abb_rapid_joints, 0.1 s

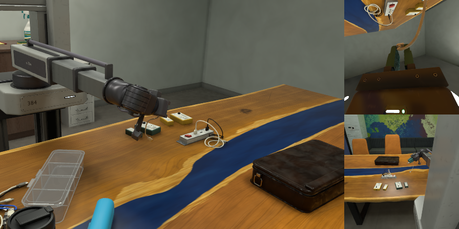R joints -3 135 135 63 -109 81, 652 186 182, -37 83 -42, -92 -40 0, 14. Torso joints 549. Base. Camera 1450 -521 545, -68 65 -33, 67 74 6
MoveAbsJ [-2.9,135.0,135.0,63.5,-108.9,81.0], vmax, fine, tool0;
g_MoveTo 14.3;
Set_torso [549.3];
Set_base [0.0,0.0,0.0];

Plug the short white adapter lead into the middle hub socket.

MoveAbsJ [-2.9,135.0,135.0,63.4,-108.9,81.0], vmax, fine, tool0;
g_MoveTo 0.1;
Set_torso [577.1];
Set_base [0.0,0.1,0.0];
